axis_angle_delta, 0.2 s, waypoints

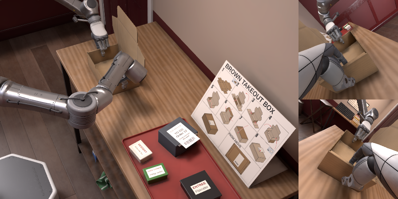R 674 -147 58, 2 21 -98, 4 98 21, 15, tips 15 29 134, 16 73 135, 7 47 76, -11 43 69. L 677 109 60, 1 -21 -98, -1 98 -21, 17, tips 15 -28 134, 16 -75 135, 7 -47 76, -11 -44 69. Base. Camera 162 -1462 1333, 32 64 -70, 89 -45 -1

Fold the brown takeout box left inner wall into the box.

right position: -0.4 -0.1 0.4; rotation: -0.29 0.95 0.07 0.5; gripper: 2.5; thumb: -0.1 -0.8 0.0; index: 0.0 0.8 0.0; middle: -0.1 0.0 0.4; ring: 0.0 0.0 0.2
left position: 0.0 0.1 0.8; rotation: -0.15 0.82 -0.56 0.1; gripper: 2.7; thumb: -0.1 0.7 0.1; index: 0.0 -0.6 0.1; middle: -0.1 0.0 0.6; ring: 0.0 0.0 0.1
